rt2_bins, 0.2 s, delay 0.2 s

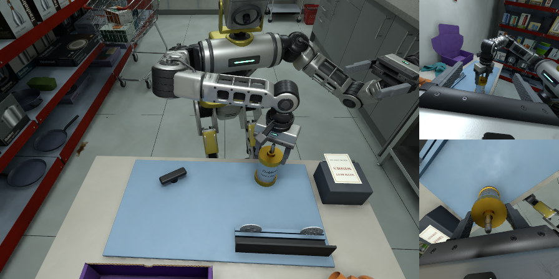R 456 -16 124, 1 0 -100, -64 -77 0, 69. L 437 207 331, 6 -100 -7, -100 -6 -3, 110. Base. Camera 873 -277 660, -69 13 -71, 20 98 -2

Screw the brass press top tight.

0 128 128 128 128 128 128 63 128 128 128 128 128 128 0 128 128 128
